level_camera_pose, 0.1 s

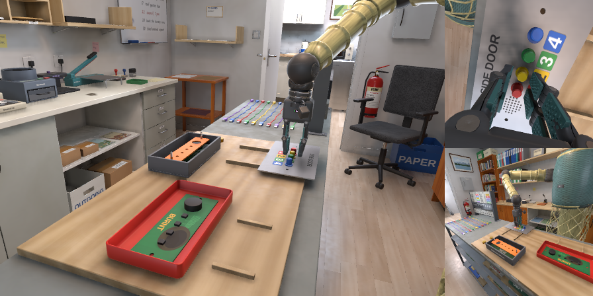R 225 308 867, 0 100 0, -94 0 33, 30. Camera 367, 1 34 94, 100 -3 0
R556577467500600500406500533030

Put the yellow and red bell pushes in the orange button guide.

R556578467500600500406500533030
